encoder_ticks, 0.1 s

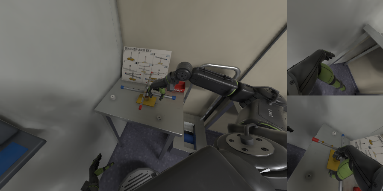R joints 50 74 -46 121 81 -63 6, 427 -268 997, -1 1 -100, 80 59 -1, 44, tips 15 17 124, 24 76 125, 7 77 125, -10 41 66, -22 39 60. L joints -32 12 -12 96 6 -1 83, 320 130 686, 51 -76 -41, -75 -63 23, 96, tips 15 12 123, 21 -106 124, 4 -106 125, -13 -107 122, -28 -104 102. Torso joints 444. Base. Head -24 45. Camera 93 -35 1415, 64 -29 -71, -41 -91 0
2619,2890,1521,3419,2964,1331,2120,44,15,17,124,24,76,125,7,77,125,-10,41,66,-22,39,60,1688,2182,1908,3146,2119,2039,2996,96,15,12,123,21,-106,124,4,-106,125,-13,-107,122,-28,-104,102,444,0,0,2048,1770,2564

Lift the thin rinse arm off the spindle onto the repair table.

2709,2783,1534,3289,3011,1227,2017,44,15,17,124,24,76,125,7,77,125,-10,41,66,-21,39,60,1688,2183,1908,3146,2119,2039,2996,96,15,12,123,21,-106,124,4,-106,125,-13,-107,122,-28,-104,102,444,0,0,2048,1771,2564
